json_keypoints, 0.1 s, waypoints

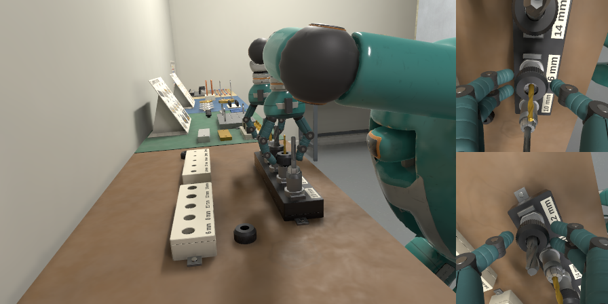R 371 -277 965, 0 0 -100, -92 40 0, 46, tips 0 -32 146, 12 31 146, -12 31 146. L 371 -42 963, 1 2 -100, -100 0 -1, 45, tips 0 32 145, 12 -31 146, -12 -31 147. Base. Camera 541 636 1175, -6 -96 -27, -99 8 -7
{"right": {"points": [370.8, -277.0, 1084.9, 401.0, -290.6, 964.9, 340.5, -264.1, 964.8], "thumb": [0.0, -32.2, 145.6], "index": [11.5, 31.1, 146.2], "middle": [-11.5, 30.9, 146.4]}, "left": {"points": [369.5, -44.3, 1083.2, 338.1, -41.6, 962.9, 403.6, -41.6, 963.6], "thumb": [0.0, 31.6, 145.3], "index": [11.5, -30.7, 146.2], "middle": [-11.5, -31.2, 147.2]}, "base": [0.0, 0.0, 0.000]}

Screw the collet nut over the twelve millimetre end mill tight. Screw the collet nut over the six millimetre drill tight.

{"right": {"points": [370.5, -276.1, 1084.9, 404.1, -274.1, 964.9, 337.1, -278.6, 964.8], "thumb": [0.0, -32.4, 145.6], "index": [11.5, 31.6, 147.1], "middle": [-11.5, 31.0, 146.3]}, "left": {"points": [369.8, -44.8, 1083.8, 341.5, -56.3, 963.2, 399.8, -26.6, 964.5], "index": [11.5, -31.0, 146.2], "middle": [-11.5, -30.5, 147.4]}, "base": [-0.2, 0.0, 0.000]}
